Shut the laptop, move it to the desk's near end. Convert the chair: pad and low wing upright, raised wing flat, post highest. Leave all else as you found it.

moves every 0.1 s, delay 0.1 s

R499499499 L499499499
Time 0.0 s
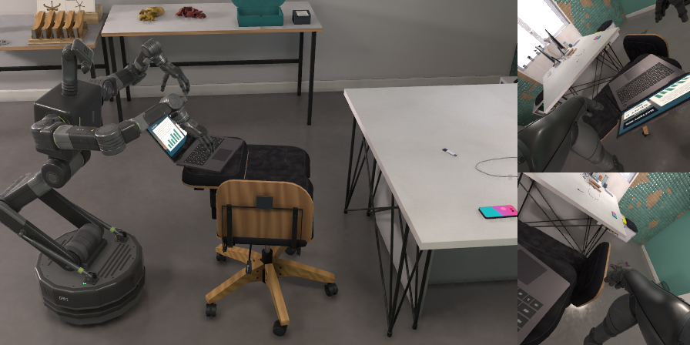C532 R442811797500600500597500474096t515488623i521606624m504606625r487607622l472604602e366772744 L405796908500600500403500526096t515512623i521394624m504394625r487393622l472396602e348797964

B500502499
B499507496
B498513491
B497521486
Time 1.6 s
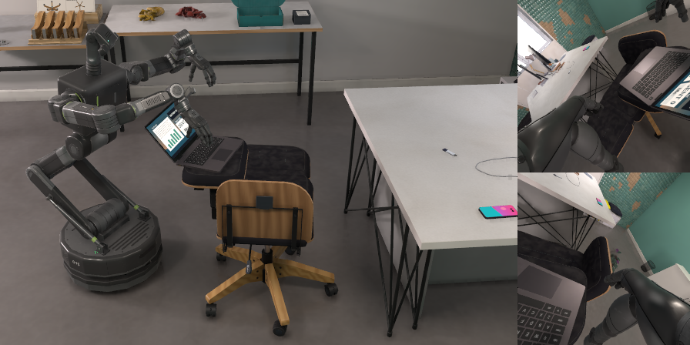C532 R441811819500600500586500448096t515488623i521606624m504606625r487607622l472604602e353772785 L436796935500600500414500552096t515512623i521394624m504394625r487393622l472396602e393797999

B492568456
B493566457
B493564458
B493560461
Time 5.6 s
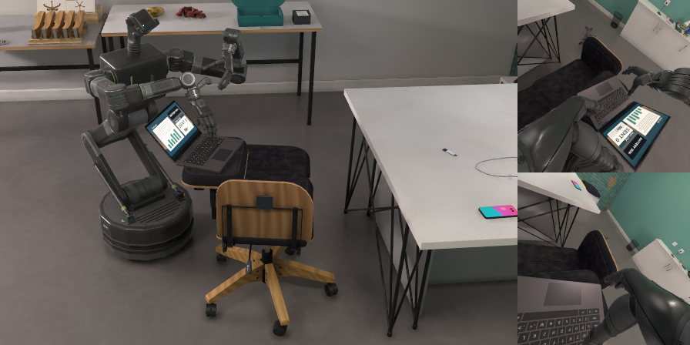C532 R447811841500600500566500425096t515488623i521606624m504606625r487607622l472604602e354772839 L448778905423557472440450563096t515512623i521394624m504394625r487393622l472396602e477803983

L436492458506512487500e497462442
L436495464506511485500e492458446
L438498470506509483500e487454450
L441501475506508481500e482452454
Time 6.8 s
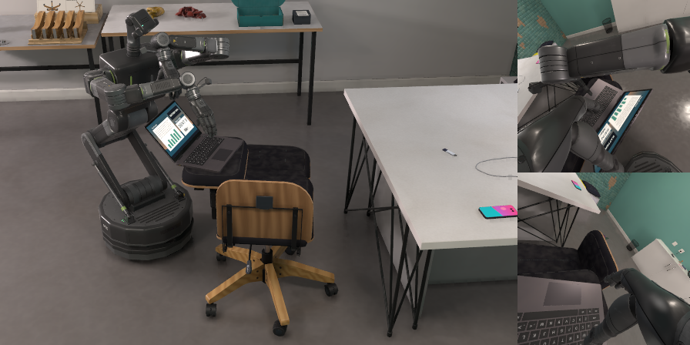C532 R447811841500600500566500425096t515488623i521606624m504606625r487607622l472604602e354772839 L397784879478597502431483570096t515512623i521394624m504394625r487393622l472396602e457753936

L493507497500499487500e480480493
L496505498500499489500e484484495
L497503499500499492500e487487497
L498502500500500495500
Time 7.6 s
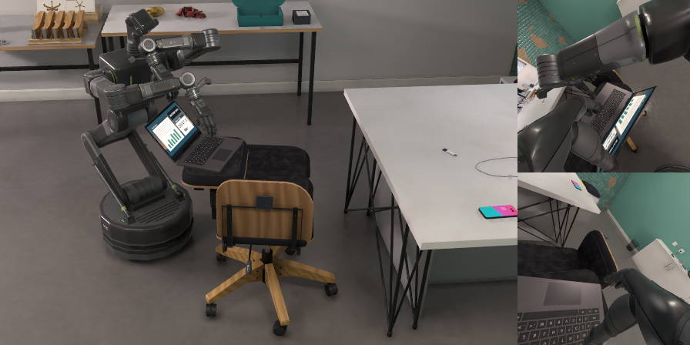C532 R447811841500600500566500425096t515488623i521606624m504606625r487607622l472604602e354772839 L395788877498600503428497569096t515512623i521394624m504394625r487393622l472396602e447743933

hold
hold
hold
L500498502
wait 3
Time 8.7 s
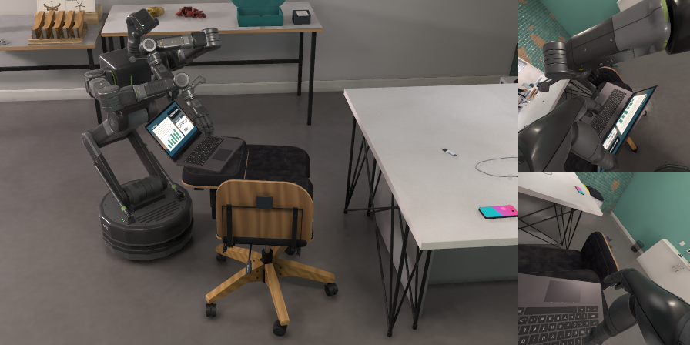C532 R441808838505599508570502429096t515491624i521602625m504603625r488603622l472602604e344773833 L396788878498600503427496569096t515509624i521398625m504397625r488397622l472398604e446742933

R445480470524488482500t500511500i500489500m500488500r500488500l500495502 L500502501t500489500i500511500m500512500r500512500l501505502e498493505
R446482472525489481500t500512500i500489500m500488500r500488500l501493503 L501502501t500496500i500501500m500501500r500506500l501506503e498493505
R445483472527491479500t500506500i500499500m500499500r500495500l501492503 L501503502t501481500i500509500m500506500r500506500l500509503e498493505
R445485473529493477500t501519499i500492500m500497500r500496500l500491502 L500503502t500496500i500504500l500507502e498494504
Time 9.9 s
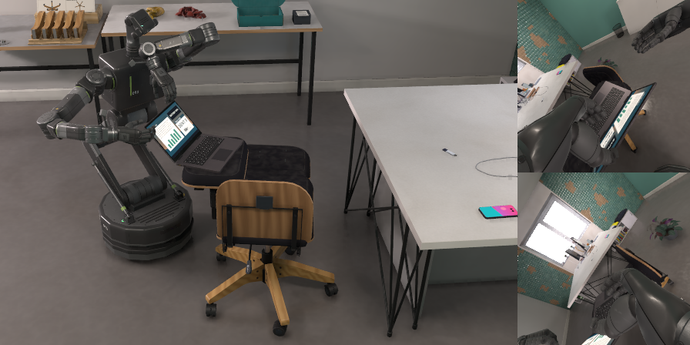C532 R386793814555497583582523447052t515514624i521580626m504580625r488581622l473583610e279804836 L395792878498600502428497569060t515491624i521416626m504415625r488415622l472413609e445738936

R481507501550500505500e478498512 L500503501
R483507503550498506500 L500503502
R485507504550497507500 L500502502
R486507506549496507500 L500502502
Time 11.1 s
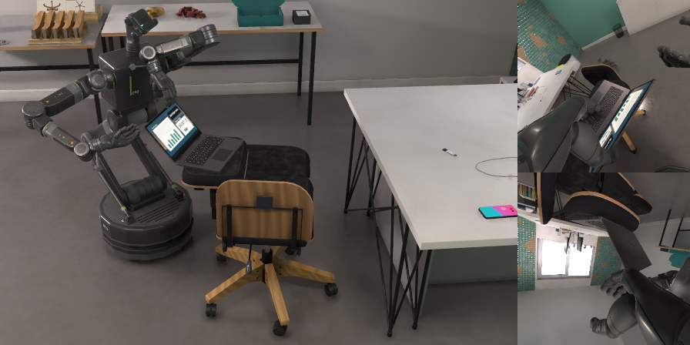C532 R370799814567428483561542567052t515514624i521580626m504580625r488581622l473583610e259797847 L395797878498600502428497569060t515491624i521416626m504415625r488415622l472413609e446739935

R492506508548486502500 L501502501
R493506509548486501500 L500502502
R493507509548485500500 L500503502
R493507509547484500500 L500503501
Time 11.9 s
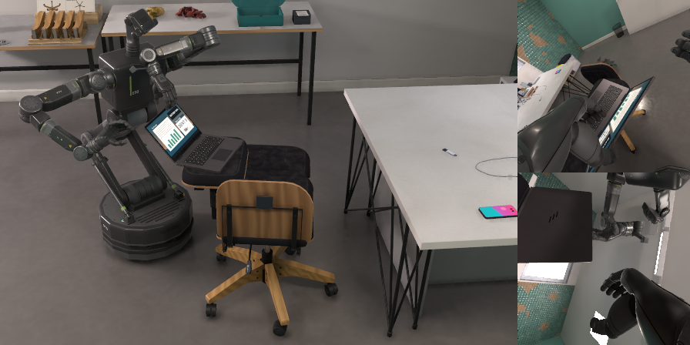C532 R364808819585480451528438573052t515514624i521580626m504580625r488581622l473583610e255792850 L395800878498600502427497569060t515491624i521416626m504415625r488415622l472413609e446741934

R497523515547482493500 L500503501
R499529518545483492500 L500503501
R502537524539487494500e508523497 L500503502
R505543529531491497500 L500503502
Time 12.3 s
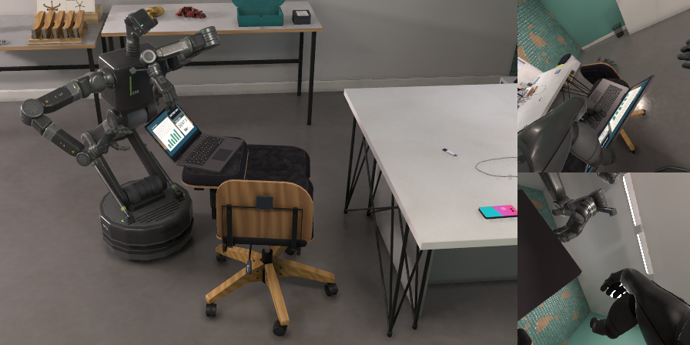C532 R363818824594499466508404527052t515514624i521580626m504580625r488581622l473583610e256797850 L395801878498600502428497569060t515491624i521416626m504415625r488415622l472413609e446741934

R508545533519495502500 L501503501
R509543532508499506500 L501502501
R507529523
R504512511500500503500
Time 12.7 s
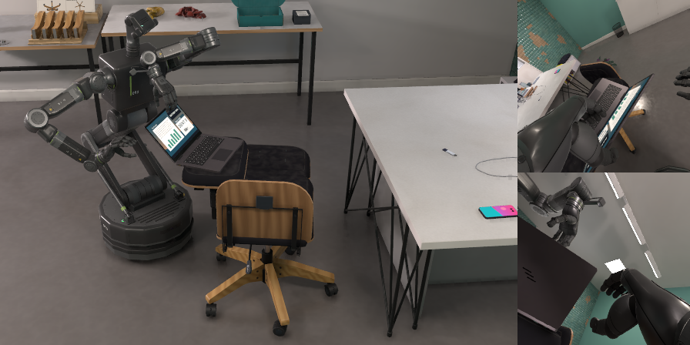C532 R366835836596508475508400498052t515514624i521580626m504580625r488581622l473583610e259807850 L395802878498600502428497569060t515491624i521416626m504415625r488415622l472413609e446742933

hold
L500500501
hold
hold
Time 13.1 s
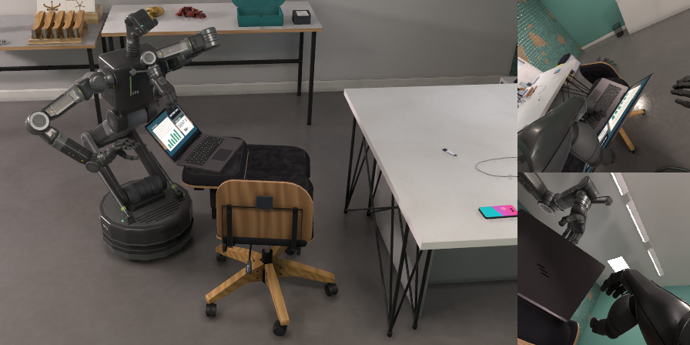C532 R367838838596511475510401497052t515514624i521580626m504580625r488581622l473583610e260809850 L395803878498600502428497569060t515491624i521416626m504415625r488415622l472413609e446742933

hold
R500498502
hold
R500498502
hold
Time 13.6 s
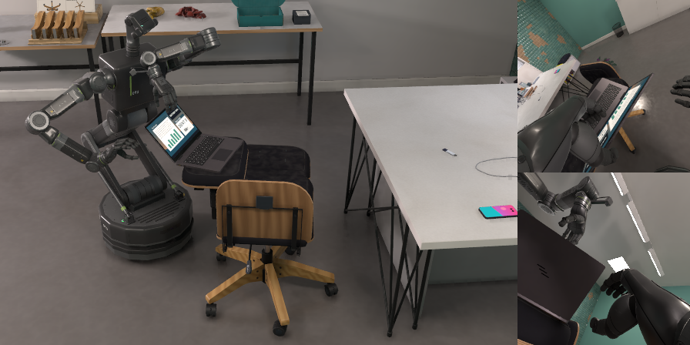C532 R367838839596511475510401498052t515514624i521580626m504580625r488581622l473583610e260809850 L395803878498600502428497569060t515491624i521416626m504415625r488415622l472413609e446742933

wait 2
L501515499500499500500
L505528496
L516523490499498499500e506511496
L530503485e512505508
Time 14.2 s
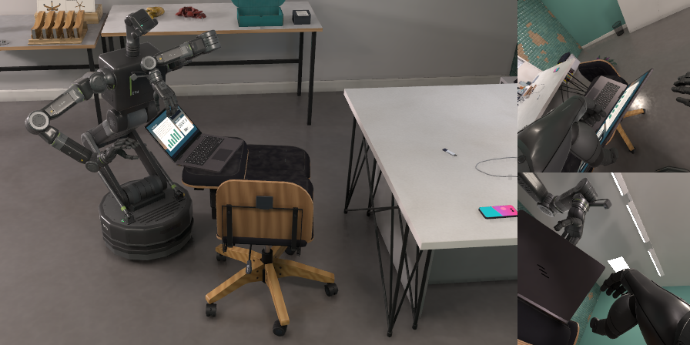C532 R367838839596511475510401498052t515514624i521580626m504580625r488581622l473583610e260808850 L396810876498600502427497568060t515491624i521416626m504415625r488415622l472413609e446745931

L541483483498497499500e515498518
L548475485498497498500
L554474484497497497500t498493500
L556478483498497497500t498492500
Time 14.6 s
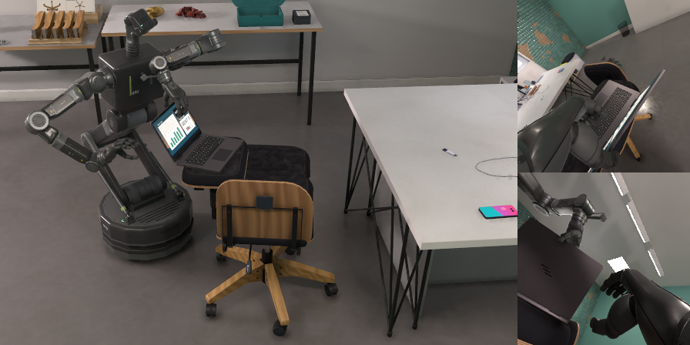C532 R367838839596511475510401498052t515514624i521580626m504580625r488581622l473583610e260808850 L411804870500600500425500566066t517496624i521416626m504415625r488415622l472413609e452745936

L558485482498497498500t497491500
R501499500 L558492481498497498500t498492500e513506514
L557499481497497497500t498493500
L556504482497497497500
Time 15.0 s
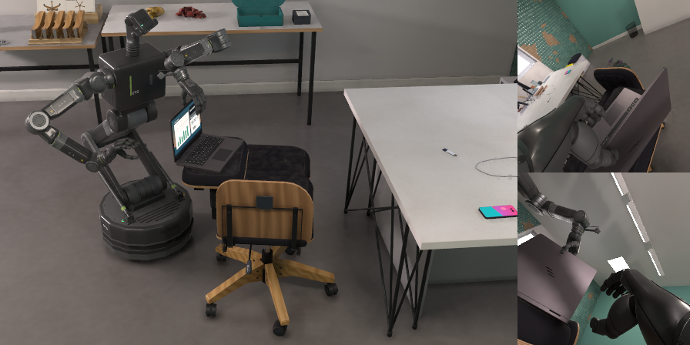C532 R367838839596511475510401498052t515514624i521580626m504580625r488581622l473583610e260808850 L432799863502600498422503563061t515492624i521416626m504415625r488415622l472413609e458747943

L554513483497496497500
L553520484497496497500t500495501
L549527485498496497500t501496501e509520499
L546533486498497497500e508520498
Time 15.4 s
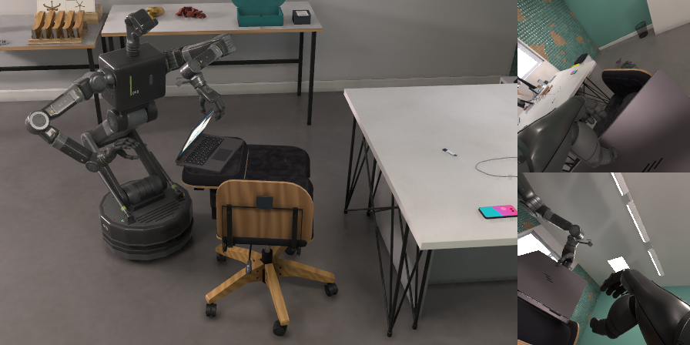C532 R367838838596511475510401498052t515514624i521580626m504580625r488581622l473583610e260808850 L453805855506600495419508559058t513488625i521416626m504415625r488415622l472413609e463753945

L540539488497497496500e506522495
L535542490497497496500t502500500e506525494
L526542493497497497500e504524492
L520539495498497498500t502501499
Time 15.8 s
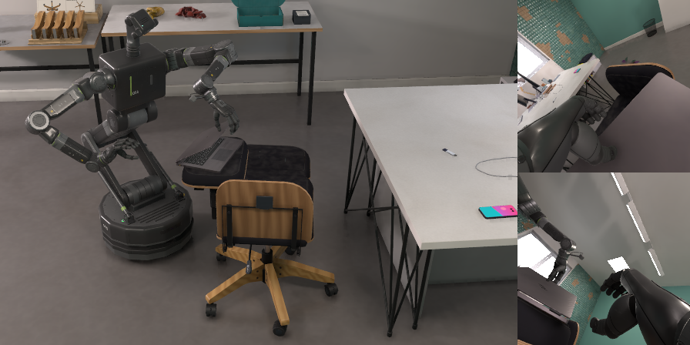C532 R367838838596511475510401498052t515514624i521580626m504580625r488581622l473583610e260808850 L468820850511599493417513555057t515487625i521415626m504415625r488415622l472413609e465762944

L513536497498497498500t501502499
L509533498498498498500
L506532500498498498500t500502500
L504529501499498498500t500502500e499515493
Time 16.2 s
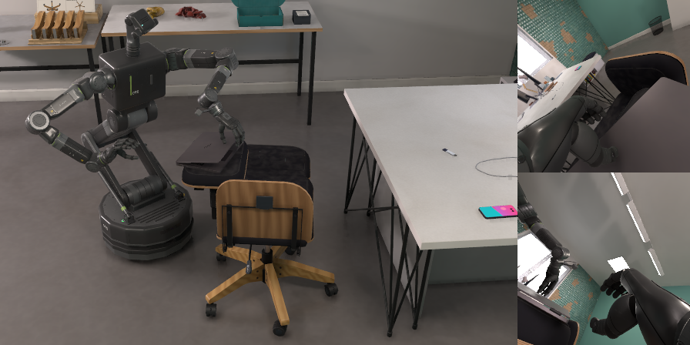C532 R367838838596511475510401497052t515514624i521580626m504580625r488581622l473583610e260808850 L474834849513599491416516552059t516489624i521415626m504415625r488415622l472413609e466770941

L502520501e498509494
L501509501t500502500
hold
hold
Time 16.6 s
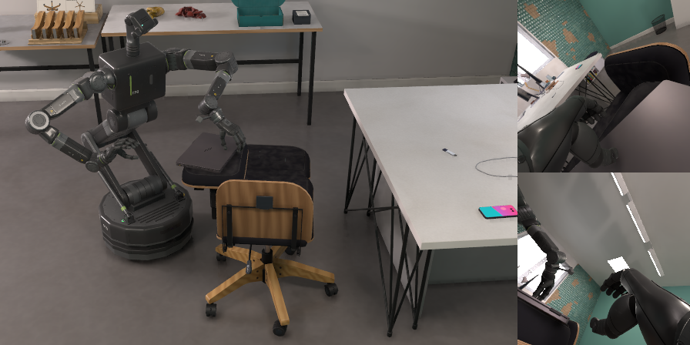C532 R367838838596511475510401498052t515514624i521580626m504580625r488581622l473583610e260808850 L474840848515598491416517551060t515490624i521415626m504415625r488415622l472413609e466774939

L501502500501499502500
R504500502 L500500498503498505500t500501501
R520505509500498499500 L500497496505497510500
R538510516499497497500 L499493494507497514500
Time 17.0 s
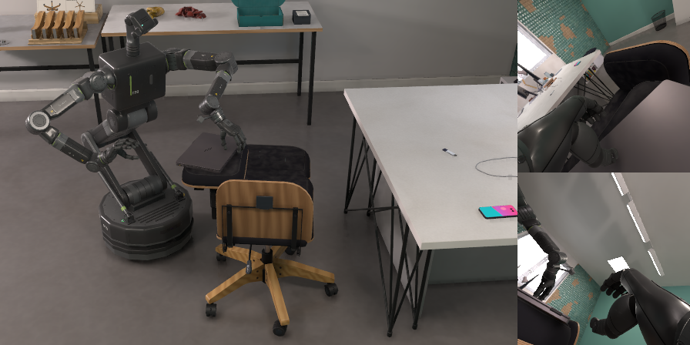C532 R368838839596511475510401498052t515514624i521580626m504580625r488581622l473583610e260809850 L474841848510599494414512550061t515491624i521415626m504415625r488415622l472413609e466774939

R550513521499495496500 L500490493509496517500
R552514522499495497500 L500489493509496518500
R553514523499495497500 L499490493509495518500
R549513522499496497500e541537501 L499490494508496517500
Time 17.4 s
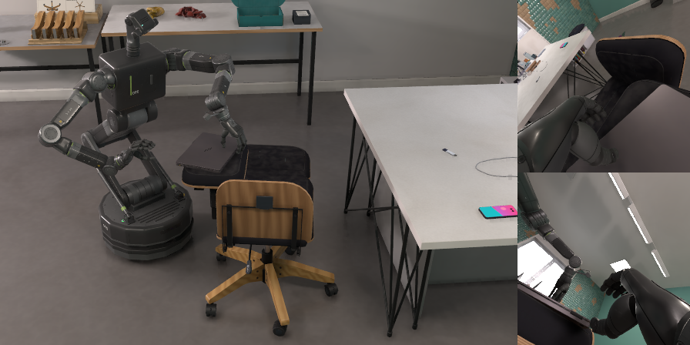C532 R387844846598506481506400499052t515514624i521580626m504580625r488581622l473583610e270824850 L473838845488599505412487545061t515491625i521415626m504415625r488415622l472413609e463775934

R532508515500497498500 L499494496506497511500
R514503507
hold
hold
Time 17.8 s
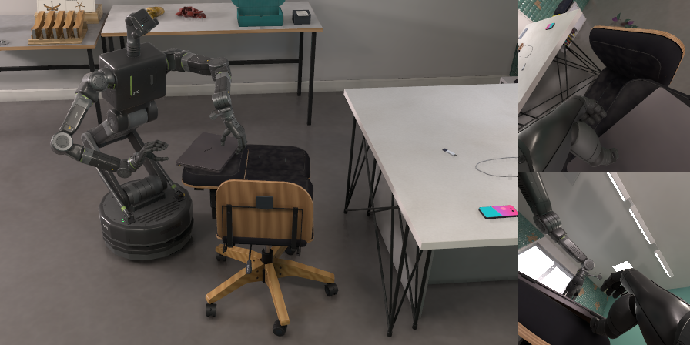C532 R398847851599503484503400499052t515514624i521580626m504580625r488581622l473583610e282835850 L473836844475596512413472540061t515491625i521415626m504415625r488415622l472413609e458777928

hold
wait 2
L501499501
hold
hold
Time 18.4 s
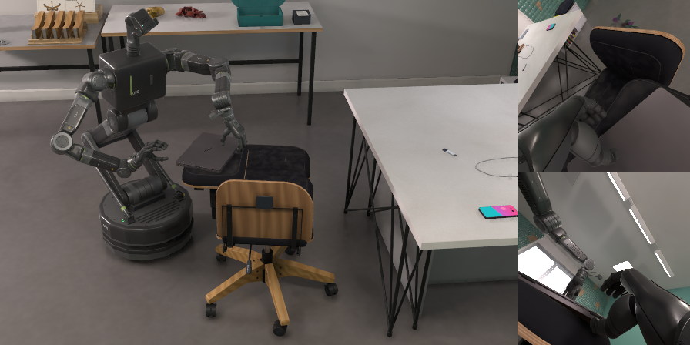C532 R398847851599503484503400499052t515514624i521580626m504580625r488581622l473583610e281834850 L473836844475596512413473540061t515491625i521415626m504415625r488415622l472413609e458777928

hold
L501510511
L500519519e514503517
L494521521
L483512515
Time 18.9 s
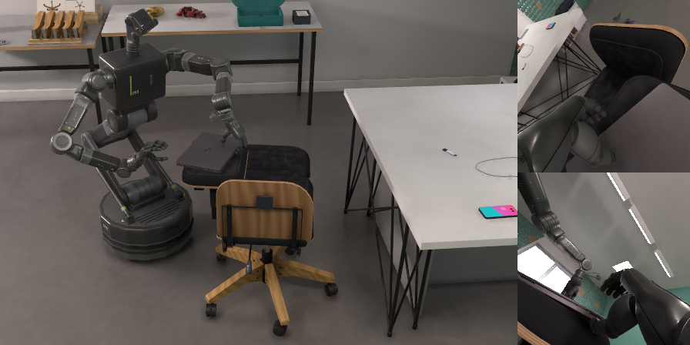C532 R397847851599503484503400499052t515514624i521580626m504580625r488581622l473583610e281834850 L473840847475596512413473540061t515491625i521415626m504415625r488415622l472413609e461778931

L474504510
L471500508
L470500506i500503500
L471500505i500507500m500505500
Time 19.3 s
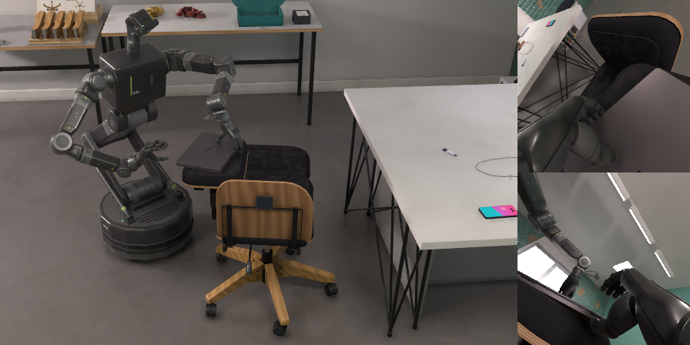C532 R398847851599503484503400499052t515514624i521580626m504580625r488581622l473583610e281835850 L467843851476596511412474540065t515491625i521411625m504412625r488414622l472413609e464777935

L481498502i500509500m500506500r500502500
L493494500i501509500m500507500r500502500
L502482498i501509500m500506499
L505468499499501501500i500508500m501505499e498483501
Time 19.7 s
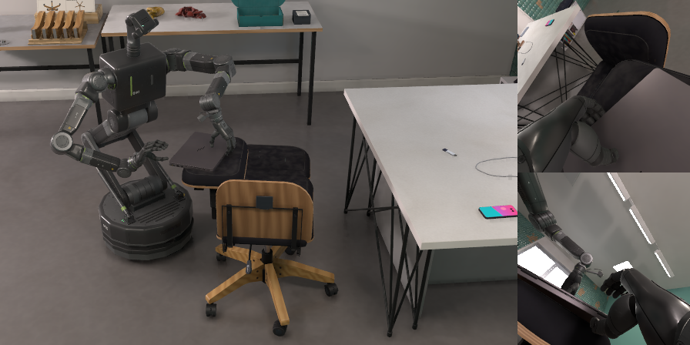C532 R398847851599503484503400499052t515514624i521580626m504580625r488581622l473583610e281835850 L460842852476596511412473540063t515491625i521413625m504414626r487415622l472413609e463776935

L502455503497500499500
L499450510495499497500i500499500m500498500
L497449519491498495500i500496500
L499449526486497493500
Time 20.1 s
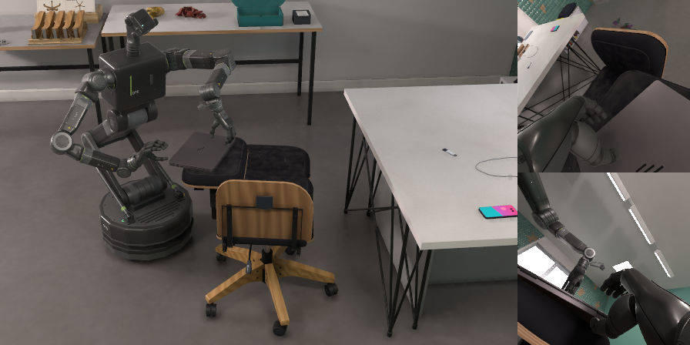C532 R397846851599503484503400499052t515514624i521580626m504580625r488581622l473583610e281834850 L460830852476597509412475541057t515491625i521421625m504419625r487415622l472413609e464768938

L500449531483496491500i500497500e515474545
L499450531483496490500e511476545
L499449530483497490500e507477543
L499452530484497490500
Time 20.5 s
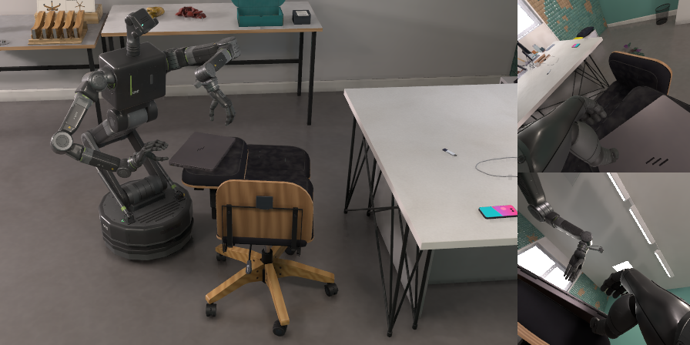C532 R398846851599503484503400499052t515514624i521580626m504580625r488581622l473583610e282834850 L460809862488598487408494540060t515491625i521416625m504416625r487415622l472413609e469758954

L499451529484496491500
L499453528485496491500
L499468519489498494500
hold
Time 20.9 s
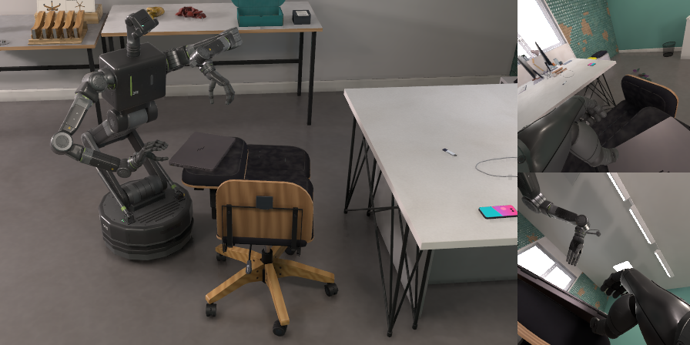C532 R398846851599503484503400499052t515514624i521580626m504580625r488581622l473583610e281835850 L461790872502594466407514534060t515491625i521416625m504416625r487415622l472413609e471753969

L500498501
hold
hold
hold
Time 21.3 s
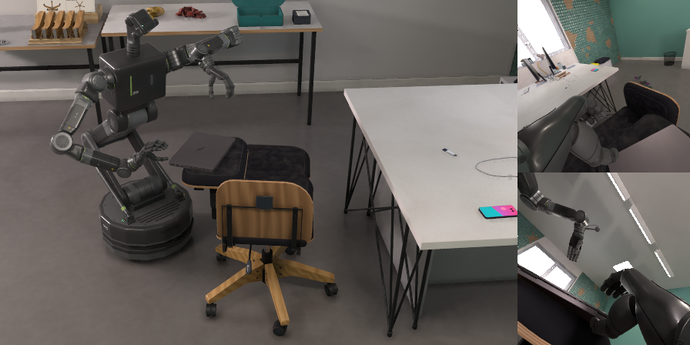C532 R398847851599504484503400499052t515514624i521580626m504580625r488581622l473583610e282835850 L461787874504592462407518533060t515491625i521416625m504416625r487415622l472413609e471752972

L499499502
L498499502
hold
hold
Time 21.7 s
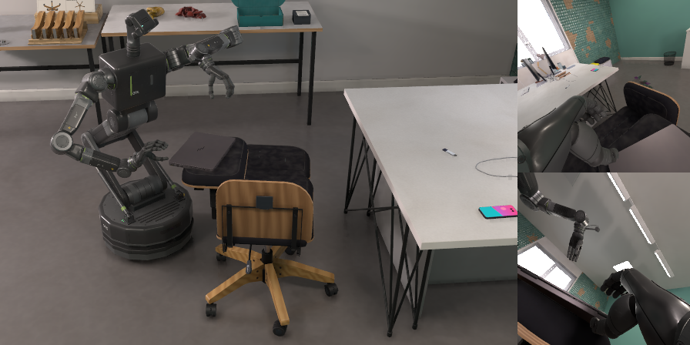C532 R398846851599503484503400499052t515514624i521580626m504580625r488581622l473583610e281835850 L461787874504592462407518533060t515491625i521416625m504416625r487415622l472413609e471752972

hold
R513499494500499500500t500502500i500497500m500497500r500497500l500499500 L500499502500498500500t500499499i500502500m500501500r500502500l500502500
R527499488t500505500i500495500m500495500r500495500l500497500 L500499503500497500500
R536499485499498500500i500495500m500495500r500495500l500497500 Lt500489499i500507500m500504500
R534499487t500504500i500494500m500495500r500495500l500497500 Lt500497500i500502500m500501500
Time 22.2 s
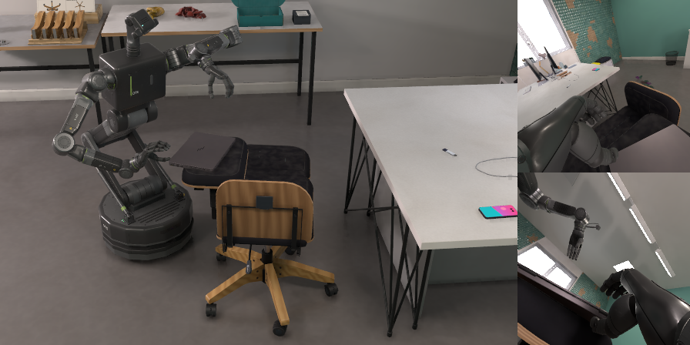C532 R402847849599503485503400499047t515515624i521578626m504578625r488579622l473582610e285836850 L461787875505592462407518531058t515490624i521417625m504417625r487417622l473415609e471752972

R529499489t500504500i500494500m500495500r500495500l500497500 Lt500501500i500499500
R524498493t500504500i500494500m500495500r500495500l500497500 Lt500504500
R514499496t500504500i500494500m500495500r500495500l500497500
Rt500504500i500494500m500495500r500495500l500497500
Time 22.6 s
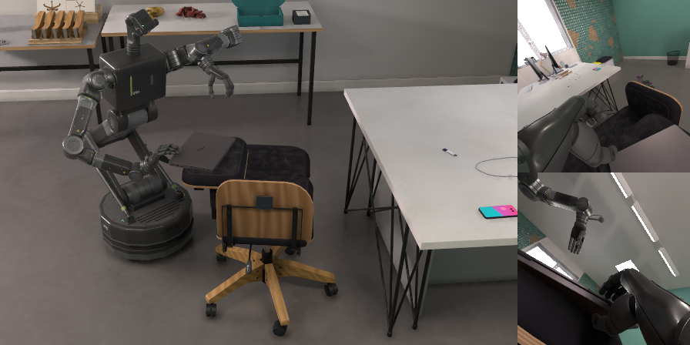C532 R413847844599503487503400500037t515520624i521571626m504572625r488573622l473578610e295839848 L461787875505592462407518531054t515487624i521419625m504418625r487417622l472415609e471752971

Rt499504500i500494500m500495500r500495500l500496500 L500499501
Rt499504500i500494500m500495500r500495500
Rt500505500i500494500m500495500r500495500l500496500
Rt500505500i500493500m500495500r500495500l500496500
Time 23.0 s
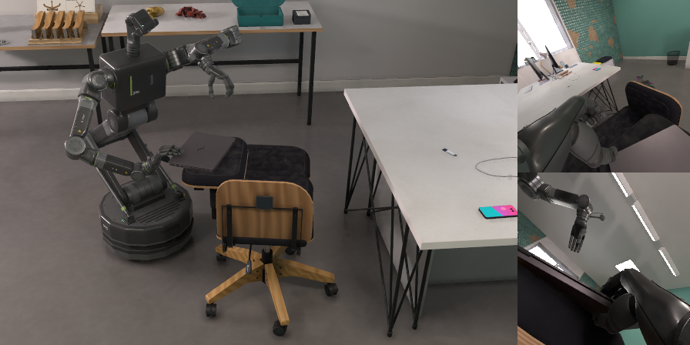C532 R416847844599503486504400500024t515525625i521563626m504565625r488566622l472574610e297840848 L461787875505592462407518531056t515488624i521418625m504418625r487417622l472415609e471752972

Rt500505500i500493500m500495500r500495500l500496500
Rt500505500i500498500m500495500r500495500l500495500
Rt500500499i500499499m500494500r500494500l500495500
Rt500503499i500497498m500499499r500494500l500494500
